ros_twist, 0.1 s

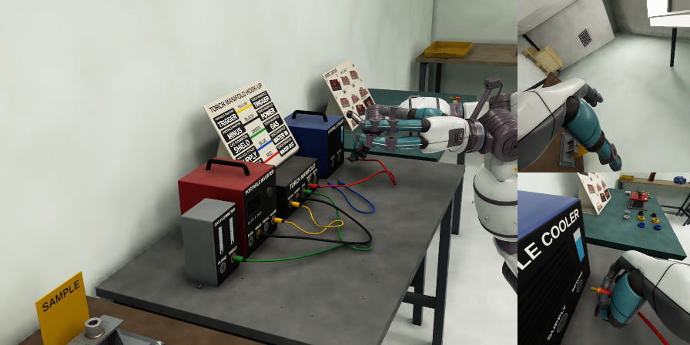R 702 -787 34, 46 0 -89, -35 -92 -18, 2, tips 27 41 133, 29 71 136, 9 56 78. L 693 376 547, 95 -31 10, -31 -95 -2, 119, tips 21 14 152, 30 -130 154, 6 -130 154. Base. Camera 771 1508 881, 13 -92 -36, -99 -12 -4

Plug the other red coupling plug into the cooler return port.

right_twist: {linear: {x: 0.040, y: -0.015, z: -0.002}, angular: {x: -0.01, y: 0.00, z: 0.09}}
right_gripper: {position: 0.000}
right_thumb: {thumb_x: 0.000, thumb_y: 0.000, thumb_z: 0.000}
right_index: {index_x: 0.000, index_y: 0.000, index_z: 0.000}
right_middle: {middle_x: 0.000, middle_y: 0.000, middle_z: 0.000}
left_twist: {linear: {x: 0.000, y: 0.000, z: 0.000}, angular: {x: 0.00, y: 0.00, z: 0.00}}
left_gripper: {position: 0.119}
left_thumb: {thumb_x: 0.000, thumb_y: 0.000, thumb_z: 0.000}
left_index: {index_x: 0.000, index_y: 0.000, index_z: 0.000}
left_middle: {middle_x: 0.000, middle_y: 0.000, middle_z: 0.000}
cmd_vel: {linear: {x: 0.000, y: 0.000}, angular: {z: 0.00}}
